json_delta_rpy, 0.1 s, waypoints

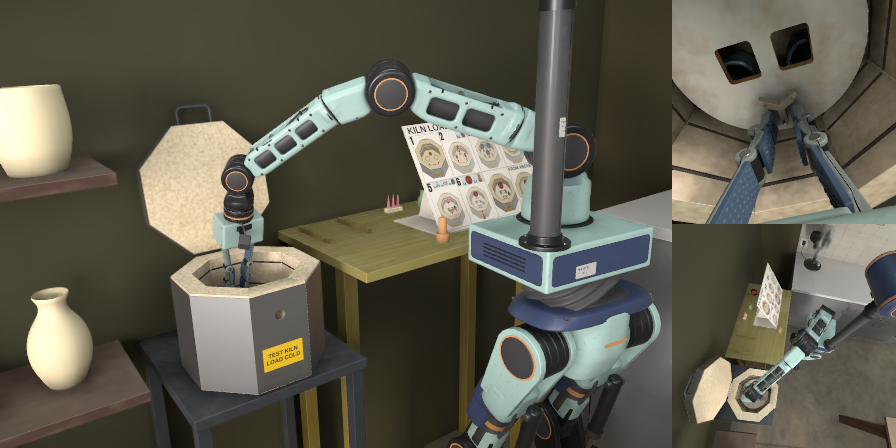R 409 576 876, 28 3 -96, -12 99 -1, 20. Base. Camera -823 891 1370, 87 -40 -28, -43 -90 -5

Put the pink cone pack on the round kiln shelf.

{"arm": {"position": {"x": 0.0, "y": 0.0, "z": 15.0}, "rotation": {"roll": 0.4, "pitch": 0.6, "yaw": 0.0}}, "base": {"forward": 0.4, "left": 0.7, "turn_left": 0.0}}
